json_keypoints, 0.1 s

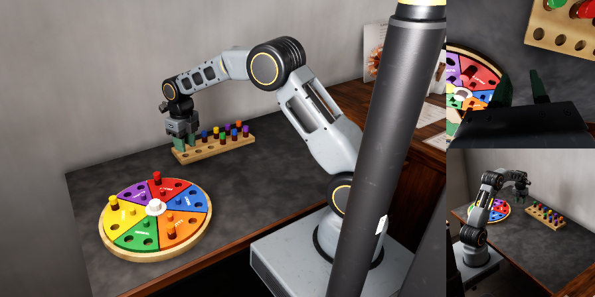R 561 187 107, 0 0 -100, 40 -92 0, 34. Base. Camera -251 493 621, 74 -41 -53, -50 -87 -3
{"arm": {"points": [561.7, 187.2, 227.1, 550.5, 212.1, 107.1, 572.3, 162.2, 107.1]}, "base": [0.0, 0.0, 0.000]}

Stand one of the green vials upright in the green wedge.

{"arm": {"points": [580.4, 138.9, 227.1, 569.6, 163.8, 107.0, 590.8, 113.6, 107.1]}, "base": [0.2, 0.0, 0.000]}
